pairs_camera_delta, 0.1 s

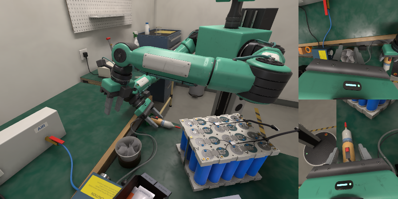R 44 112 760, 71 70 9, -38 49 -78, 66. L -136 36 548, -32 84 44, 59 -19 78, 37. Camera 505, 0 -85 -53

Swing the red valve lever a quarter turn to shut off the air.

R: position x=-4 y=-13 z=-6 | L: position x=-52 y=+10 z=-12 rotation rx=+0.0 ry=-4.7 rz=+6.7
